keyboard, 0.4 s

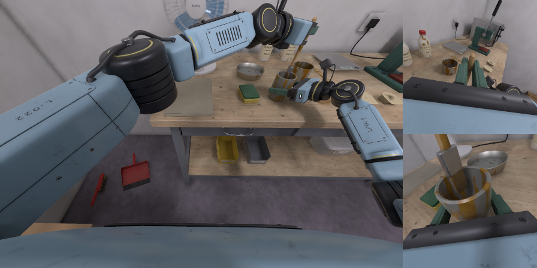R 316 309 505, -62 31 72, 75 0 66, 72. L 322 113 494, 90 11 43, 43 0 -90, 11. Camera 355, 0 78 63, 100 0 0

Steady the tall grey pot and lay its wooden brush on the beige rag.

R> x10 L> a1 r33 s1 x11
